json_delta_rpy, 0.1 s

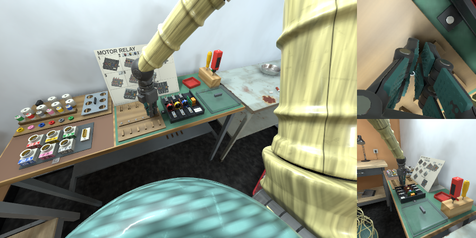R 607 20 33, 0 1 -100, -78 -62 0, 8. Camera 127 -18 481, 66 -15 -74, -22 -98 0

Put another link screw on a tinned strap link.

{"arm": {"position": {"x": 0.0, "y": 0.1, "z": 4.0}, "grip": 0.00}}
